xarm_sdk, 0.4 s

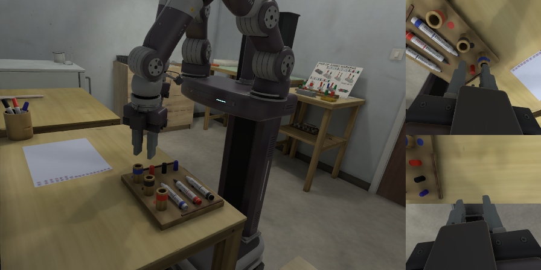R 345 -62 893, 13 1 -99, 10 -100 0, 34. L 479 135 872, -5 -9 -99, 53 -85 5, 28. Base. Camera 786 668 1155, -65 -68 -35, -75 66 10
right.set_servo_cartesian([345.1, -62.2, 893.4, -180.0, -7.3, 5.7])
right.set_gripper_position(307)
left.set_servo_cartesian([479.4, 134.6, 871.7, 177.2, 5.3, 31.6])
left.set_gripper_position(252)
base.move(0.0, 0.0, 0.0)

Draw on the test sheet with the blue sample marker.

right.set_servo_cartesian([340.2, 17.9, 899.6, -179.5, -11.1, 8.8])
left.set_servo_cartesian([455.6, 175.5, 886.3, 177.5, 8.8, 48.5])
base.move(0.1, -0.2, 0.0)
